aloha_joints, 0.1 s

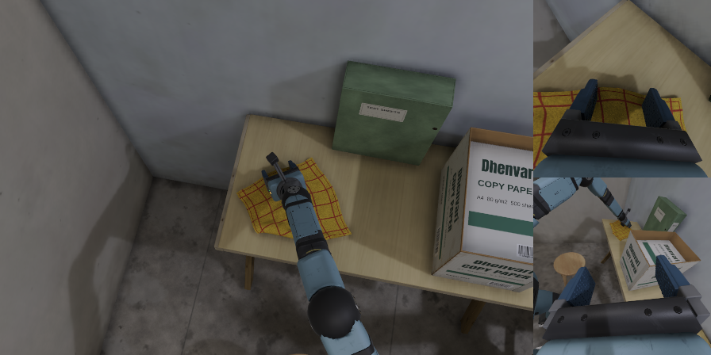R joints 72 18 -24 133 -105 82 4, 385 -52 408, 33 91 -26, 89 -21 40, 94. L joints -60 145 -4 66 -103 8 92, 762 724 32, 65 41 -64, 53 -85 0, 70. Torso joints 86. Camera 205 585 1459, 35 11 -93, 20 -98 -4
[-1.044, 2.528, -0.073, 1.154, -1.790, 0.135, 1.608, 0.74, 1.256, 0.314, -0.417, 2.321, -1.828, 1.439, 0.064, 1.00, 0.086]

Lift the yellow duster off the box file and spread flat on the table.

[-1.066, 2.483, 0.009, 1.146, -1.857, 0.194, 1.618, 0.74, 1.251, 0.315, -0.418, 2.322, -1.829, 1.437, 0.062, 1.00, 0.087]
